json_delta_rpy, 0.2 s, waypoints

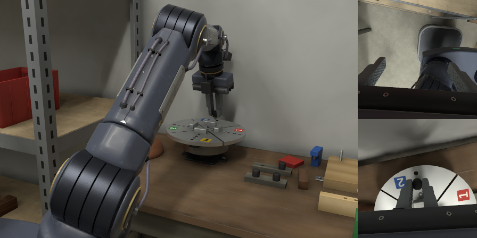R 671 -241 118, 24 -6 -97, -21 -98 1, 16. L 230 267 251, 0 0 -100, 0 -100 0, 110. Base. Camera -397 -490 414, 91 31 -28, 33 -94 1

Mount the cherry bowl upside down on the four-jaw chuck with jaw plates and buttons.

{"right": {"position": {"x": -0.6, "y": 0.7, "z": -5.3}, "rotation": {"roll": 0.0, "pitch": 0.1, "yaw": 1.5}, "grip": 0.00}, "left": {"position": {"x": 0.2, "y": 0.2, "z": -0.1}, "rotation": {"roll": 0.0, "pitch": -0.1, "yaw": 0.0}}, "base": {"forward": -0.1, "left": 0.0, "turn_left": 0.0}}
